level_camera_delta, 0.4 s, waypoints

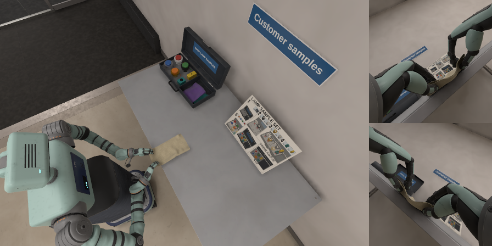R -204 1188 276, 46 56 69, 39 -83 40, 4, tips 13 31 105, 18 47 106, 4 48 105. L -245 1187 348, 83 56 6, -55 83 -14, 3, tips 13 -31 105, 18 -47 106, 4 -47 106. Base. Camera 1207, -1 90 44, 100 2 0

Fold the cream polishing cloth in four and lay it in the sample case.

R500501500500500500496t500508500i500491499m500492499 L499501500500500500497t500491500i500508499m500509500 B500500500
